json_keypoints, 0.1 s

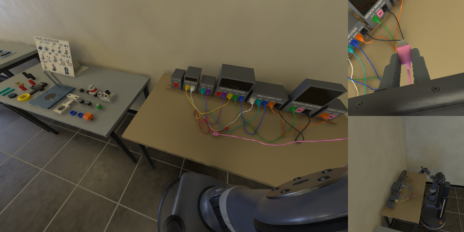R 347 -304 316, 56 -42 -71, -59 -81 1, 20. Base. Camera 11 178 592, 58 19 -79, 31 -95 0
{"arm": {"points": [279.8, -253.4, 402.2, 359.1, -287.4, 316.4, 335.5, -319.6, 316.6]}, "base": [0.0, 0.0, 0.000]}

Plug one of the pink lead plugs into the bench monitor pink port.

{"arm": {"points": [279.4, -253.9, 402.4, 352.9, -295.7, 316.7, 341.0, -312.0, 316.8]}, "base": [1.0, -52.8, 0.000]}
